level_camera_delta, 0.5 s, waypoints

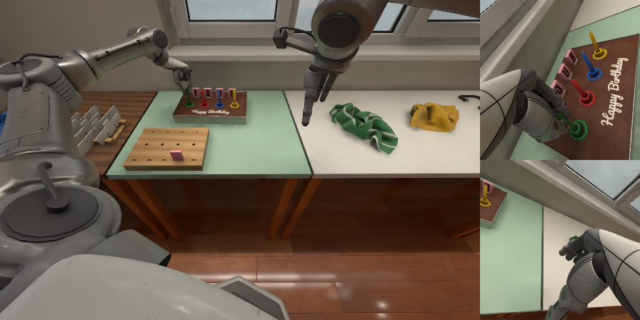R 173 239 397, 0 100 0, 43 0 90, 104, tips 9 -10 133, 25 112 135, 7 113 135, -11 113 131. L -240 374 757, 0 100 0, -73 0 -68, 1, tips 17 -40 134, 26 -58 136, 7 -56 135, -11 -45 66. Base. Camera 486, 0 74 67, 100 0 0

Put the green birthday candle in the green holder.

R500500500500500500500 L499505499500500500499t500499500i499501500m500501500r500500501 B500500500
